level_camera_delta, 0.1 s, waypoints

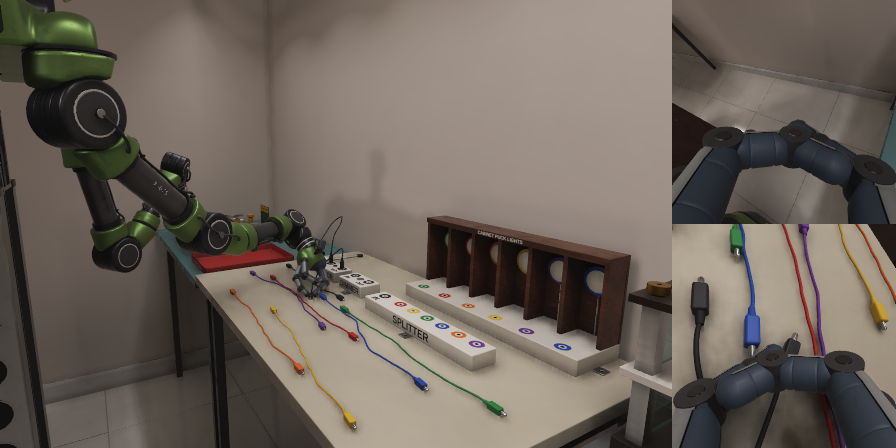R -66 417 1172, 6 58 -82, -86 -39 -34, 0, tips 0 -8 144, 12 -22 97, -12 12 143. L -661 244 1587, -77 57 28, 55 39 73, 0, tips 0 11 145, 12 21 98, -12 -25 146. Base. Camera 419, 0 19 98, 100 0 0

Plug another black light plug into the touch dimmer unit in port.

R503483505499500501500t500515492i500500501m500478488 L500500500500501500500t500500501i500500500m500500500 B500499500
